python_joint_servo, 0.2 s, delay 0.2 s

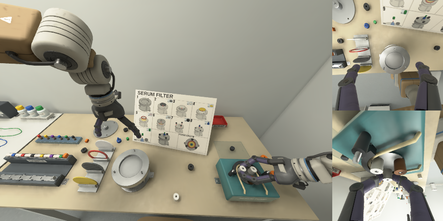R joints 111 90 -124 132 -41 5 -22, 316 -294 99, 31 56 -77, -88 48 0, 15, tips 0 -16 145, 0 16 146. L joints 132 23 -113 109 -72 33 -96, 362 190 230, 0 0 -100, 0 -100 0, 126, tips 0 75 146, 0 -74 147. Torso joints 474. Base. Camera 108 2 554, 78 4 -63, 4 -100 0
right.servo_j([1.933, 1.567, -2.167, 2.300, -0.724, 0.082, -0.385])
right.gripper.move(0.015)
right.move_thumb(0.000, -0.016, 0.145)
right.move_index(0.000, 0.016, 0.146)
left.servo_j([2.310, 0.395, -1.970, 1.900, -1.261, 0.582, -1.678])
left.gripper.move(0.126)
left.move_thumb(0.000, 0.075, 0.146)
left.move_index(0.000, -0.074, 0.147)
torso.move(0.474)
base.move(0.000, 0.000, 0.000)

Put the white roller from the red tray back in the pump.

right.servo_j([1.922, 1.562, -2.171, 2.295, -0.711, 0.078, -0.391])
right.gripper.move(0.000)
right.move_thumb(0.000, 0.004, 0.136)
right.move_index(0.000, -0.014, 0.131)
left.servo_j([2.310, 0.394, -1.971, 1.899, -1.261, 0.582, -1.679])
